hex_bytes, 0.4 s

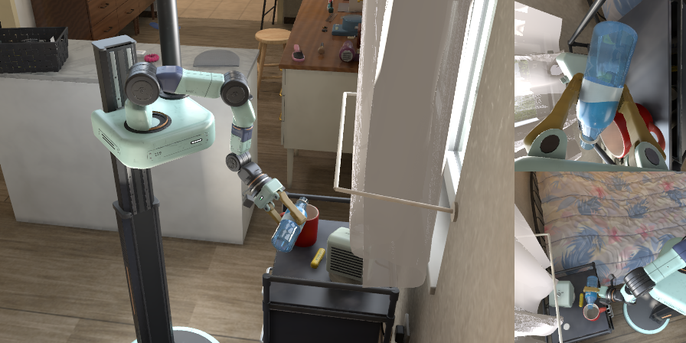R 90 893 1180, 64 54 -55, -38 84 39, 51. Camera 1011, 0 53 85, 100 1 0

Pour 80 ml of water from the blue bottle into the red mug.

8047E17DF8C49435F38CC
